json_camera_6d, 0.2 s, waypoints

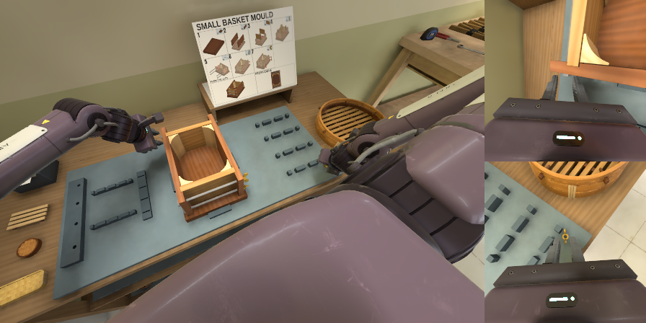R 326 3 675, 24 4 97, 90 36 -24, 20. L -310 -85 665, 4 1 100, 36 93 -3, 29. Base. Head -35 56. Camera 638, 0 -56 -83
{"right": {"position": [0.326, 0.003, 0.675], "rotation": [0.356, -0.933, -0.046, 0.904, 0.357, -0.235], "gripper": 0.020}, "left": {"position": [-0.310, -0.085, 0.665], "rotation": [0.933, -0.358, -0.036, 0.357, 0.934, -0.027], "gripper": 0.029}, "base": [0.000, 0.000, 0.000], "head": [-0.608, 0.975]}

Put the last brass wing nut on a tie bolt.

{"right": {"position": [0.324, 0.013, 0.690], "rotation": [0.354, -0.934, -0.037, 0.907, 0.353, -0.230], "gripper": 0.020}, "left": {"position": [-0.310, -0.085, 0.665], "rotation": [0.933, -0.358, -0.036, 0.357, 0.934, -0.026], "gripper": 0.029}, "base": [0.000, 0.000, 0.001], "head": [-0.605, 0.975]}
